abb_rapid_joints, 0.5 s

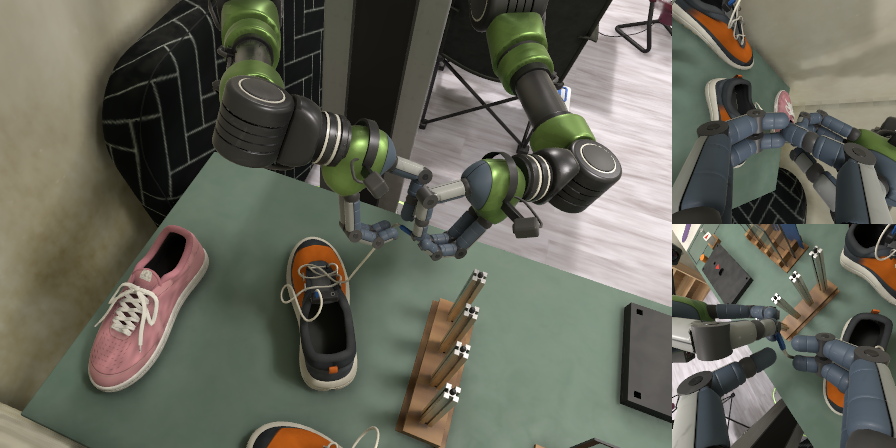R joints -20 5 101 69 -94 73, 459 102 286, 16 60 -78, 65 -66 -37, 15, tips 0 -16 129, 12 16 131, -12 15 131. L joints 19 -14 103 101 -84 69, 476 122 286, 56 -69 -45, -1 -55 83, 0, tips 0 6 129, 12 -4 130, -12 -5 130. Torso joints 803. Base. Camera 810 71 790, -55 -8 -83, -22 98 4
T_ROB_R: MoveAbsJ [-20.1,5.3,100.9,69.3,-94.1,73.4], vmax, fine, tool0;
T_ROB_R: g_MoveTo 14.6;
T_ROB_R: Set_thumb [0.0,-16.2,129.4];
T_ROB_R: Set_index [11.5,15.6,130.6];
T_ROB_R: Set_middle [-11.5,15.4,130.7];
T_ROB_L: MoveAbsJ [19.4,-14.1,103.2,101.0,-84.4,68.9], vmax, fine, tool0;
T_ROB_L: g_MoveTo 0.0;
T_ROB_L: Set_thumb [0.0,6.3,129.0];
T_ROB_L: Set_index [11.5,-4.1,130.1];
T_ROB_L: Set_middle [-11.5,-5.4,130.4];
Set_torso [802.9];
Set_base [0.0,0.0,0.0];

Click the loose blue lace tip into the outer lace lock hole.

T_ROB_R: MoveAbsJ [-20.6,5.5,100.1,69.0,-93.2,72.8], vmax, fine, tool0;
T_ROB_R: g_MoveTo 14.4;
T_ROB_R: Set_thumb [0.0,-16.4,129.5];
T_ROB_R: Set_index [11.5,15.4,131.0];
T_ROB_R: Set_middle [-11.5,15.1,130.8];
T_ROB_L: Set_thumb [0.0,5.1,128.4];
T_ROB_L: Set_index [11.5,-3.3,129.6];
T_ROB_L: Set_middle [-11.5,-3.5,129.0];
Set_base [-0.1,0.2,0.0];
